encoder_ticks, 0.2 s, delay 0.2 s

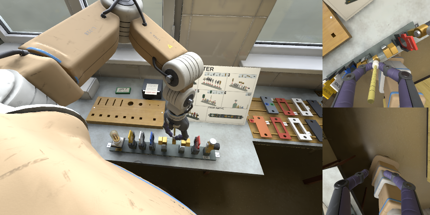R joints 117 55 -120 135 -74 5 -32, 278 -330 212, -1 0 -100, -95 -32 1, 35, tips 0 -26 146, 0 25 147. L joints 100 24 -114 121 -67 -4 -79, 308 187 151, 1 -2 -100, 11 -99 2, 8, tips 0 12 144, 0 -13 146. Torso joints 587. Base. Head 41 50. Camera 76 50 651, 48 42 -77, 66 -75 0
3375,2678,687,3589,1201,2107,1687,35,0,-26,146,0,25,147,3181,2324,747,3429,1282,2000,1146,8,0,12,144,0,-13,146,587,0,0,2048,2518,2621

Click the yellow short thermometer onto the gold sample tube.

3374,2678,686,3590,1201,2106,1687,35,0,-26,146,0,26,147,3187,2327,751,3434,1279,2007,1149,0,0,-3,138,0,13,133,587,0,0,2048,2517,2621
